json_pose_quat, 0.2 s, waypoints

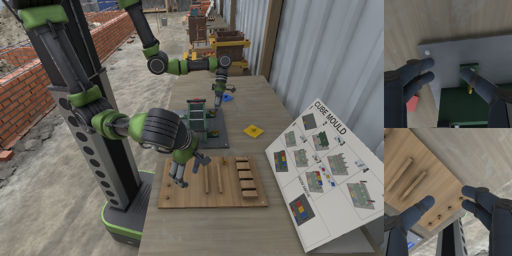R 494 -322 1013, 0 0 -100, -42 -91 0, 39, tips 0 -29 145, 12 28 147, -12 28 146. L 479 272 901, -11 -1 -99, 5 -100 0, 38, tips 0 27 145, 12 -28 146, -12 -28 146. Base. Camera 637 -702 1500, -25 76 -60, 96 27 -6
{"right": {"position": [0.494, -0.322, 1.013], "rotation": [0.000, -0.977, 0.215, -0.002], "gripper": 0.039, "thumb": [0.000, -0.029, 0.145], "index": [0.012, 0.028, 0.147], "middle": [-0.012, 0.028, 0.146]}, "left": {"position": [0.479, 0.272, 0.901], "rotation": [0.003, 0.998, 0.024, -0.055], "gripper": 0.038, "thumb": [0.000, 0.027, 0.145], "index": [0.012, -0.028, 0.146], "middle": [-0.012, -0.028, 0.146]}, "base": [0.000, 0.000, 0.000]}

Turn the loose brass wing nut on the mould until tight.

{"right": {"position": [0.494, -0.323, 1.013], "rotation": [0.001, -0.977, 0.215, -0.002], "thumb": [0.000, -0.028, 0.145], "index": [0.012, 0.029, 0.147]}, "left": {"position": [0.478, 0.243, 0.900], "rotation": [-0.004, 0.998, 0.023, -0.051], "gripper": 0.039, "thumb": [0.000, 0.028, 0.145], "middle": [-0.012, -0.027, 0.146]}}
